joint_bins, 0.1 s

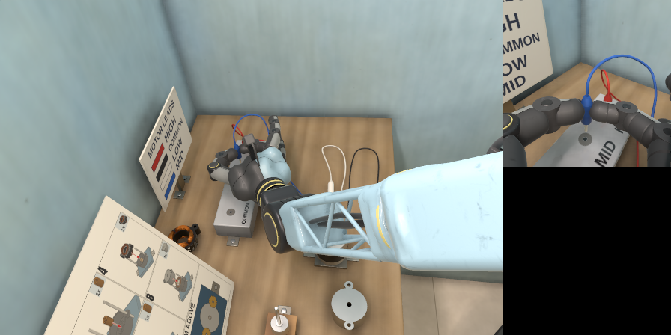R joints -47 82 -38 84 88 -36 80, 939 100 95, 79 -56 -26, -58 -81 -3, 4, tips 0 -15 157, 30 95 177, 0 12 159, -30 97 176. Torso joints 637. Camera 522 577 725, 43 -52 -74, -85 -50 -13

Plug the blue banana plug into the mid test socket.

129 128 128 127 128 128 128 0 128 128 128 128 128 128 128 128 128 128 128 128 128
